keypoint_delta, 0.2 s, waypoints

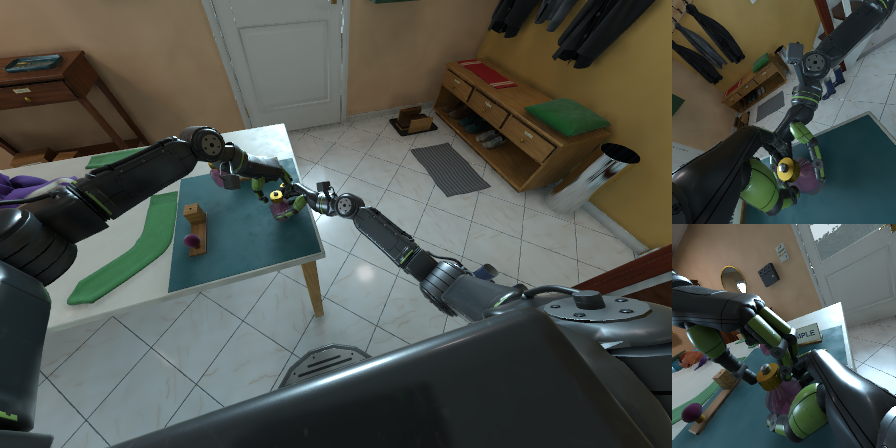R -171 527 438, -88 40 -25, -30 -7 95, 45, tips 15 15 124, 21 74 125, 4 76 125, -12 76 121, -28 71 109. L -169 477 438, -1 100 2, -86 0 -51, 40, tips 14 -20 124, 24 -75 125, 6 -75 125, -10 -40 59, -22 -40 53. Base. Camera 569, 0 81 58, 100 0 0

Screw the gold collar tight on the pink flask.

R500504500497499513505502485t502543486i500477494m501485496r500495499l500500500 L499499500512501483495499517t500501500i499500500m500501500r500500503l500500502 B500500500
